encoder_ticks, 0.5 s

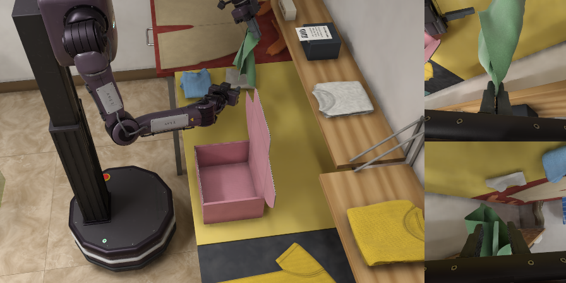R joints 8 17 -22 81 -41 -5 10, 542 3 166, 49 78 -38, -85 53 1, 38. L joints 86 33 -83 85 -61 -7 98, 635 45 377, 39 -39 -83, 65 75 -4, 2. Torso joints 908. Base. Camera 287 -1337 1397, 8 66 -75, 99 -14 -1
2144,2237,1795,2966,1583,1993,2164,38,3030,2421,1102,3011,1356,1969,3167,2,908,0,0,2048

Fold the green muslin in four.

2183,2225,1783,2909,1567,2040,2141,38,3030,2422,1102,3012,1356,1969,3167,0,908,0,0,2048
